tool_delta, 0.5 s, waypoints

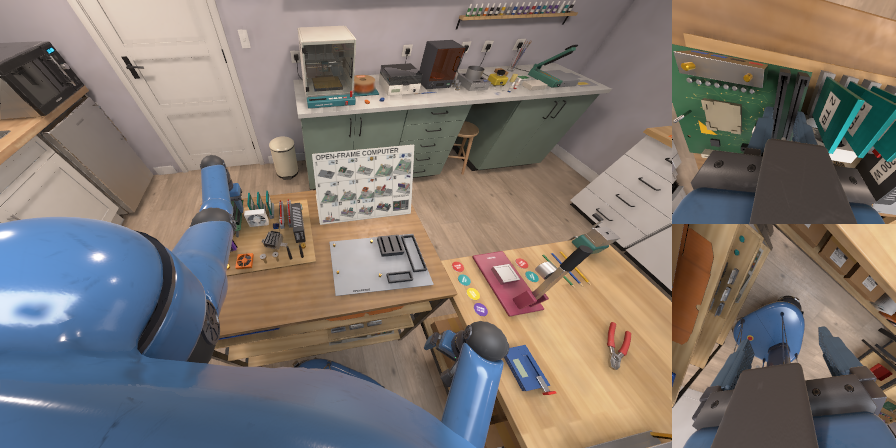R 318 748 96, 0 100 0, 82 0 -58, 94. L -421 709 629, 0 100 0, 98 0 18, 31. Base. Head 20 52. Camera 1639, 0 79 61, 100 0 0

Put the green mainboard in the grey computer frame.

R499500500500500500500 L493514445501500500469 B500500500 E499500
